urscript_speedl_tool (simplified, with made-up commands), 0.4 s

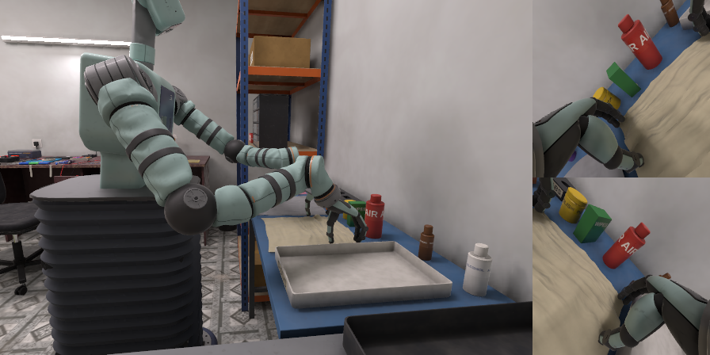R 202 282 657, 2 100 0, 99 -2 13, 54, tips 13 6 104, 18 73 105, 3 73 105. L 175 282 866, 3 100 1, -99 3 -13, 54, tips 13 -6 104, 18 -72 105, 3 -73 105. Base. Camera 308, 0 19 98, 100 -1 0

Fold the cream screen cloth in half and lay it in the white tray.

right: speedl(in_tool([0.002, 0.016, 0.027, -0.02, 0.01, 0.00]), a=5)
right: rq_move(84)
right: set_thumb([0.000, 0.000, 0.000])
right: set_index([0.000, 0.000, 0.000])
right: set_middle([0.000, 0.000, 0.000])
left: speedl(in_tool([0.003, -0.021, 0.025, 0.00, 0.00, 0.00]), a=5)
left: rq_move(84)
left: set_thumb([0.000, 0.000, 0.000])
left: set_index([0.000, 0.000, 0.000])
left: set_middle([0.000, 0.000, 0.000])
set_base([0.000, 0.000, 0.000])
